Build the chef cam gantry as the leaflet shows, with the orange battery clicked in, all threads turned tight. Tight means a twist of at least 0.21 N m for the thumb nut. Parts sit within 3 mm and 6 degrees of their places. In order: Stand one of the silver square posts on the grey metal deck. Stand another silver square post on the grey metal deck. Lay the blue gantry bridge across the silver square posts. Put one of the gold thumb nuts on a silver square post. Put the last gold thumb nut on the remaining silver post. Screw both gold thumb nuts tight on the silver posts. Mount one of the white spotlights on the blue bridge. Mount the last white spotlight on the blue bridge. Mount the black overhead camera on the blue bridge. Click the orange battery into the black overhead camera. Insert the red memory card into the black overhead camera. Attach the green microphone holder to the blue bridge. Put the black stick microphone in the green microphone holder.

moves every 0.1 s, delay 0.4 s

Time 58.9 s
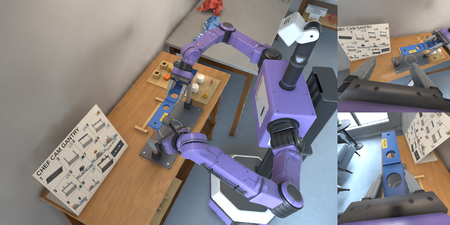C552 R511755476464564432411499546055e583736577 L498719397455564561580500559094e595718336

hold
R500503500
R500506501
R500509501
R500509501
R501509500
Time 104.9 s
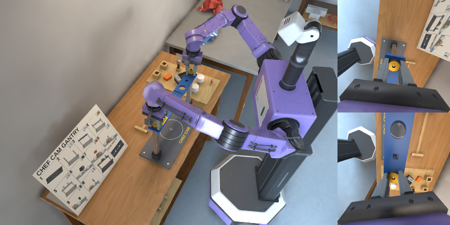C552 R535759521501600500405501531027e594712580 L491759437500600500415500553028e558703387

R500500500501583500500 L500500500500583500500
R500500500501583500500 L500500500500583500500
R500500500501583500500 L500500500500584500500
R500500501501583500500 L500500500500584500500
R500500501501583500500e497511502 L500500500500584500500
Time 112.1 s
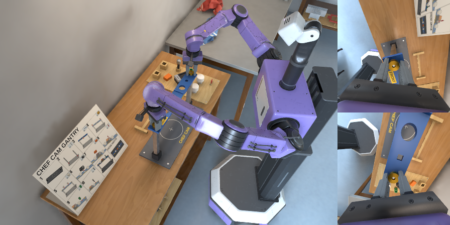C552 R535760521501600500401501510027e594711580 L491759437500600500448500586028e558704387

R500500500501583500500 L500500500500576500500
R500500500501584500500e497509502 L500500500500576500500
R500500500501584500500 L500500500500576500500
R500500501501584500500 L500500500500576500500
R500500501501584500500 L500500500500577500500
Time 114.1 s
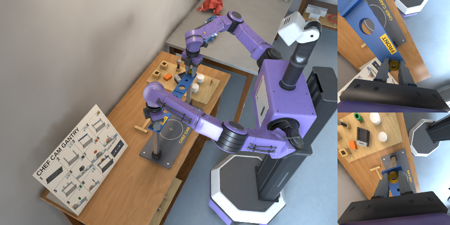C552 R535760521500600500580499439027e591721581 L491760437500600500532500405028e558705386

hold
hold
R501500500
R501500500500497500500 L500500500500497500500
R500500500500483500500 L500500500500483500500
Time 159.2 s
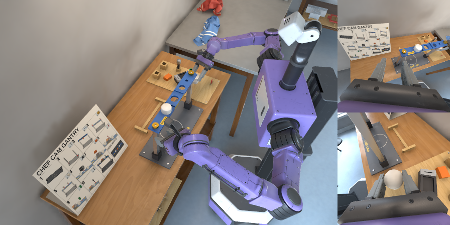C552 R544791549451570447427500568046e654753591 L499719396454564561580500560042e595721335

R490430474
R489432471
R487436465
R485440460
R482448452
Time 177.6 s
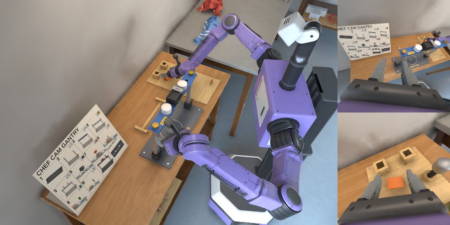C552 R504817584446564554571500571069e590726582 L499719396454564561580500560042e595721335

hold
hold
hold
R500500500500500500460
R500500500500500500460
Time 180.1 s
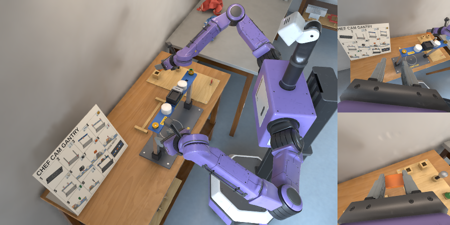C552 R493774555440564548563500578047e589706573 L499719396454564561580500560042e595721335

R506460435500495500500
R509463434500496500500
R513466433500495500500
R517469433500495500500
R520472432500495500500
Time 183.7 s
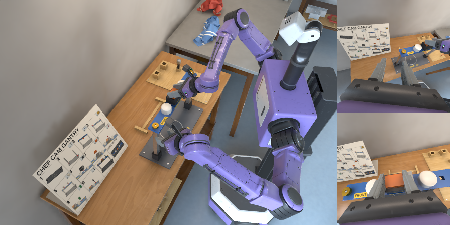C552 R509747477430562535546501589047e581687530 L500719396454564561580500560042e595721335

R499497500
R499496500
R500496500
hold
hold
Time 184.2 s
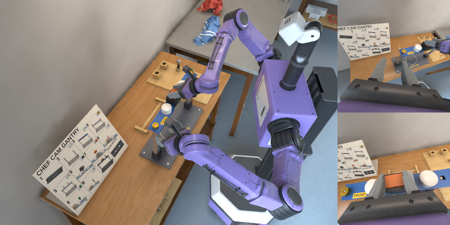C552 R509747477431563535546500589047e581687530 L499719396454564561580500560042e595721335

hold
hold
R500502500
R500506500
R500509500
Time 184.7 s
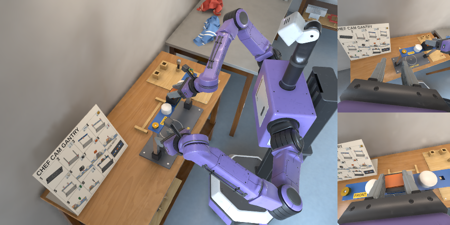C552 R509747477432564535546500589047e581687531 L499719396454564561580500560042e595721335

R501511500
R500513500e498502497
R500515500
hold
hold
R499511500
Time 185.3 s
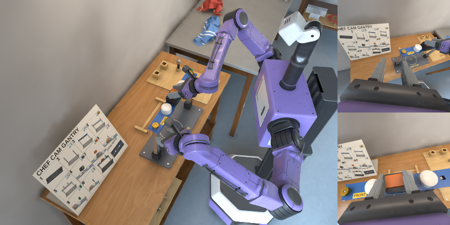C552 R509747477431563535546501589047e580687531 L499719396454564561580500560042e595721335

R499506500
R499501500
R499496500
hold
R500495500
hold
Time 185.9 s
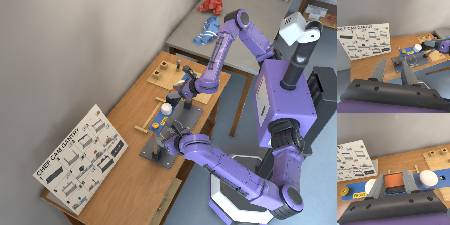C552 R509747477431563535546501589047e581687530 L500719396454564561580500560042e595721335

hold
hold
hold
R500502500
R500504500500500500512
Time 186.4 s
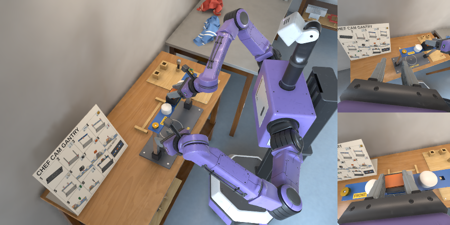C552 R509747477432564535546500589047e581686530 L499719396454564561580500560042e595721335

hold
hold
hold
R500499501
R500488501
R499475502
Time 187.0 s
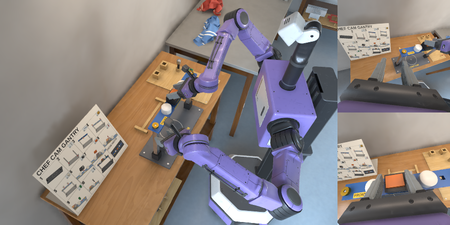C552 R509747477432564535546500589059e581686530 L499719396454564561580500560042e595721335

R494468510500498500500
R487469521500495500494
R481476539499490499500
R478484554499485499493
R482493566499481499500
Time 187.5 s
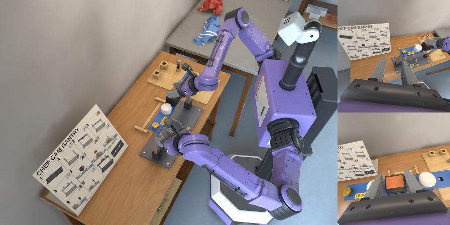C552 R508743478432564535546500589059e582686531 L499719396454564561580500560042e595721335

R490500572499478499494
R501506574500477499500
R511511573500477498494
R520515570500477498500
R528518567500477498493
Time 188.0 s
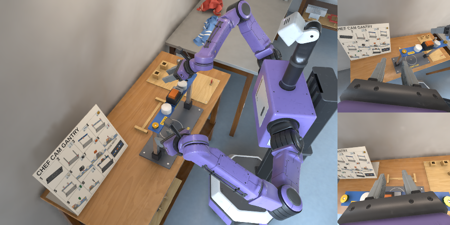C552 R502736494428565523531500595040e587686547 L499719395454564561580500560042e595721335

R535521564500477499500
R540523561500477499500
R545526557500477499500
R548528553500477498500
R551530549500476498500
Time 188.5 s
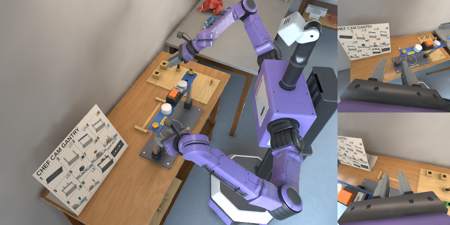C552 R507740521426567501501500600027e603701579 L499719396454564561580500560042e595721335

R553532546500476498497
R555534544500476498500
R557536542500476498500
R558539540501476498500
R559541538501477497500
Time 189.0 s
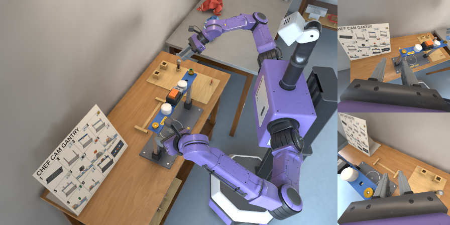C552 R526751544431568477468500595024e634739596 L499719396454564561580500560042e595721335

R559544536501477497500
R559546533501477497500
R558551531501476497500
R556554528501476498500
R551559525501477498500
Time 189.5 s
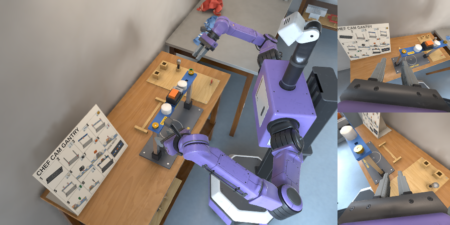C552 R547765559442569458441499581024e654765587 L499719396454564561580500560042e595721335

R546562521501478498500
R536561516501481498500
R527557511501485498500
R517547506501490499500
R510536503501494499500
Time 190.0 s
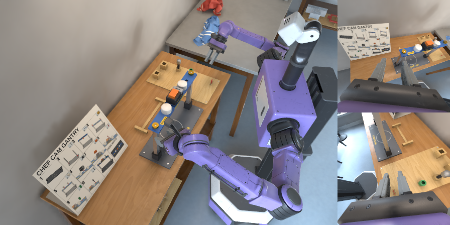C552 R566783568456571445421499562024e667769579 L499719396454564561580500560042e595721335

R505523502
hold
hold
hold
hold
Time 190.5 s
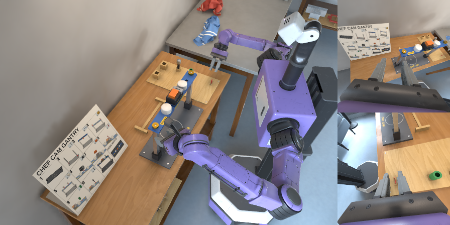C552 R574802572467572439412500548024e672767577 L499719396454564561580500560042e595721335

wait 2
R499507495
R498516491
R497525488
R496530488
R497531491
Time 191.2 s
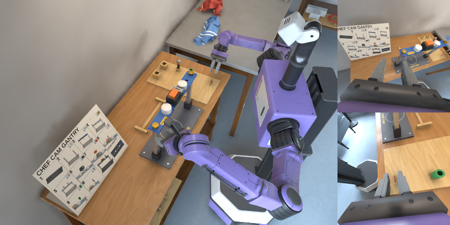C552 R575804572467572439412500547024e672767577 L499719396454564561580500560042e595721335

R498529495
R499525498
R500520499
hold
R500507500
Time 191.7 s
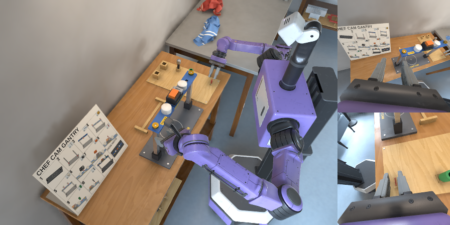C552 R574814568467572439412500547024e671769576 L499719396454564561580500560042e595721335

hold
hold
hold
R500500500500499500476
hold
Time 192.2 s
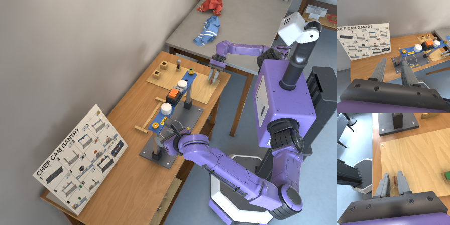C552 R573820568467572439412500547024e671770576 L499719396454564561580500560042e595721335

hold
R500499500500500500500
hold
hold
hold
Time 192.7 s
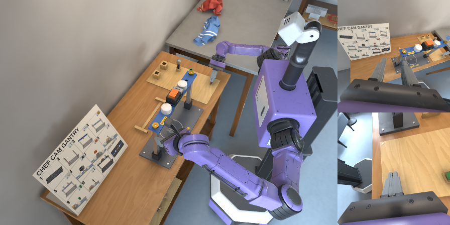C552 R574820568468572439411500547001e670770576 L499719396454564561580500560042e595721335

hold
R500488500
R498474500500502500500
R492456498500506500500
R484444495500510500500
R474437490500515500500
R466436486500519500500
R459439482500521500500
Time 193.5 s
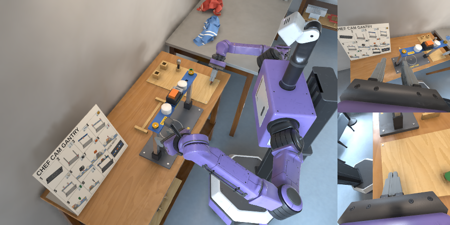C552 R573816568467572439412500547001e671769576 L499719396454564561580500560042e595721335

R454441479500522501500
R451444477499523501500
R450446475499523501500
R450448472499523501500e454487526
R450449470500523501500e450476529
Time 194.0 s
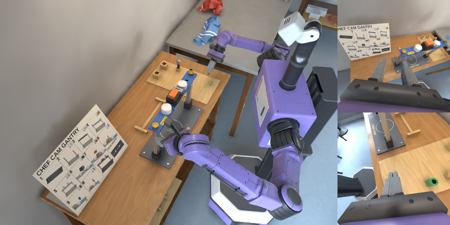C552 R564796564457573446422500563001e669770578 L499719396454564561580500560042e595721335

R450450468500523501500e447460531
R450451467500524501500e445436531
R451453465499524501500e444418526
R453454463499523501500
R455455459499523501500e441399504
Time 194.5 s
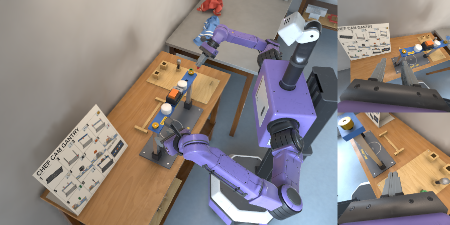C552 R545775555443573461443500582001e654767587 L499719396454564561580500560042e595721335

R457455457500523501500e439398490
R460456453500523500500
R462456449500523501500
R467457446500523501500
R472459443500523501500
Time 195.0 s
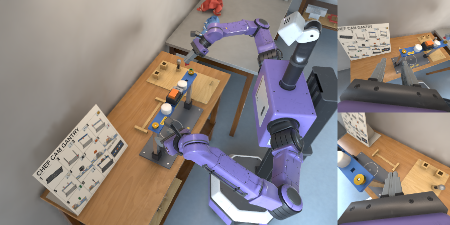C552 R525756541434572482474500596001e628730595 L499719396454564561580500560042e595721335

R478461440499522501500
R485463437499522501500
R495467434499522501500
R504472432500523501500
R515482433500522501500
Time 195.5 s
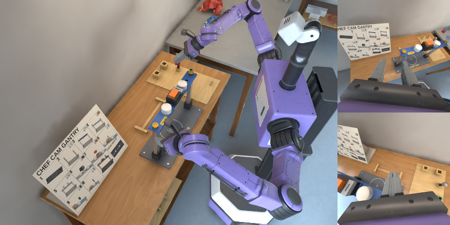C552 R513741524431573501501499600001e610704584 L499719396454564561580500560042e595721335

R524493435500521500500
R528508446500517500500
R526519459500513500500
R520525475500509500500
R512524486
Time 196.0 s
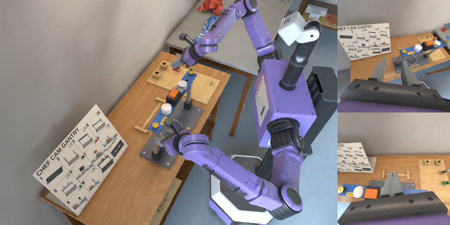C552 R511729500434572521530500595001e596684557 L499719396454564561580500560042e595721335

R506517494
hold
hold
hold
hold
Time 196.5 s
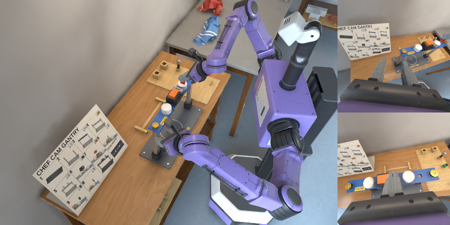C552 R519734484438572532546500589001e592680540 L499719395454564561580500560042e595721335

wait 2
R493505504
R486509507
R482513509
R482514509
R488514507
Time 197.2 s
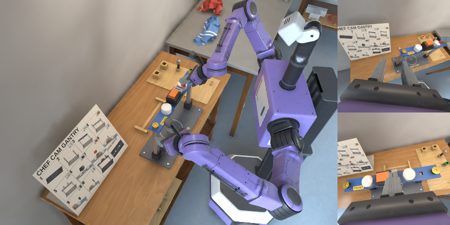C552 R520737484439572532547500588001e591680539 L499719396454564561580500560042e595721335

R493513503
R498512502
R500513500
R500514500
R500515500
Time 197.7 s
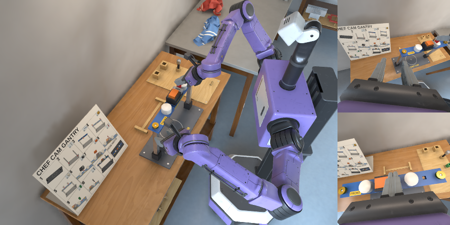C552 R514741486439572532547500588001e588683540 L499719396454564561580500560042e595721335

R500512500
R500507500
hold
hold
hold
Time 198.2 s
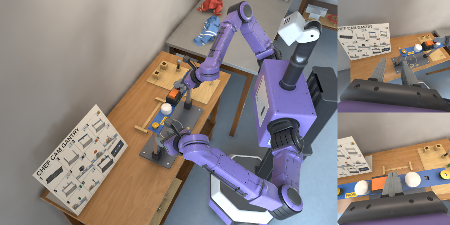C552 R514746487439572532547500588001e586684540 L499719396454564561580500560042e595721335

R500500500500500500510
R500500500500500500509
hold
hold
R501498500
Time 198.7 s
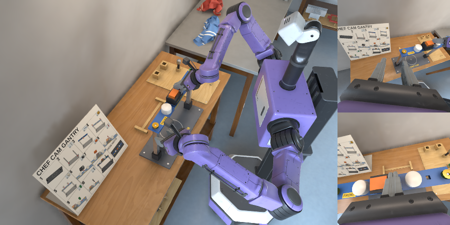C552 R514748487439572532547500588009e585685540 L499719396454564561580500560042e595721335

R501489500
R500480502
R496474509500499500500
R492475520500496500507
R488482536500491500500
R485490551500487500508
R485500562500483500500
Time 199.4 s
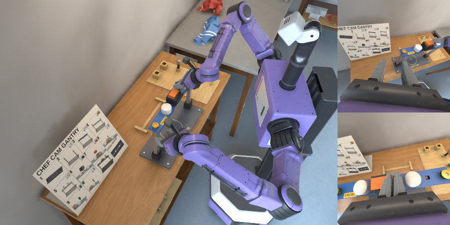C552 R514746487439572532547500588010e586684540 L499719396454564561580500560042e595721335

R487508568500481500508
R491515569500479500500
R496521569500479500508
R501525567500478500500
R505529565500478500509
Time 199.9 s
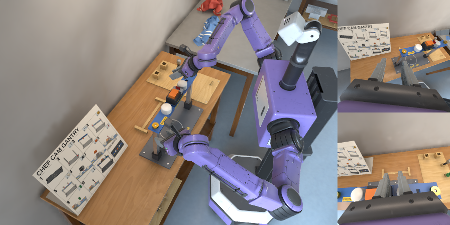C552 R510739500436572525536500593025e592686554 L499719395454564561580500560042e595721335

R508532564500478501500
R511535562500479501500
R514538561500479500500
R517540559500479500500
R520541557500479500500
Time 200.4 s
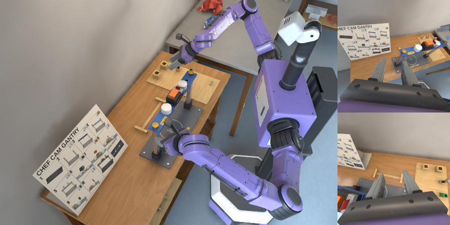C552 R508746526431572506509500600050e606702581 L499719396454564561580500560042e595721335

R523542555500478500500
R525544553500478500500
R528545552500478500500
R530546550500478500500
R532547548500478500500
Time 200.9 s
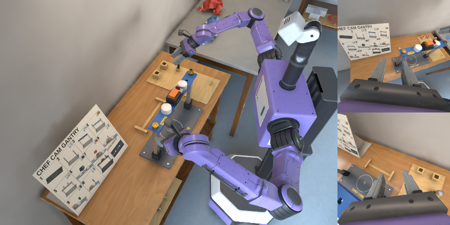C552 R513760549432572487481500598050e624727595 L499719396454564561580500560042e595721335

R534547546500478500500
R535548545500478500500
R537548543500479501500
R538548541501480501500
R536544536501483501500
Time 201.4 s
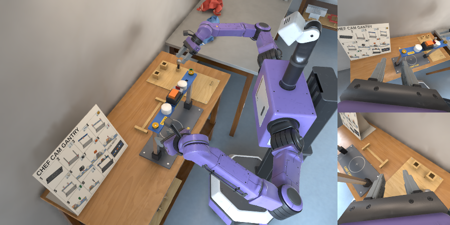C552 R523777568438572468455501589050e640749595 L499719396454564561580500560042e595721335

R532539531501486500500
R525530523
R519523517500494499500
R512514510
hold
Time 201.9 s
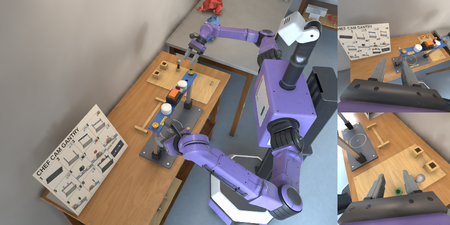C552 R538797586449572452431500573050e648757592 L499719396454564561580500560042e595721335

hold
hold
hold
R497508497
R494516494
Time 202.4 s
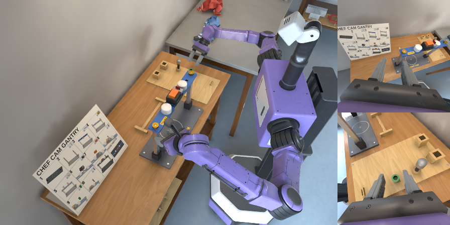C552 R544804591453572449427501568050e649758591 L499719396454564561580500560042e595721335

R491524491
R491529491500501501500
R494530493
R497529496
R499524498
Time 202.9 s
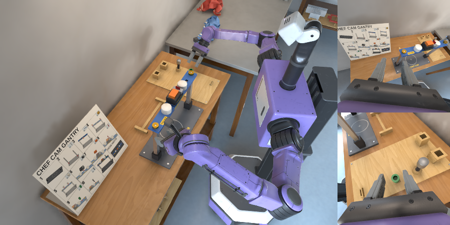C552 R543806590453572449426501568050e648758591 L499719396454564561580500560042e595721335

R500520499
hold
R500507500
hold
hold
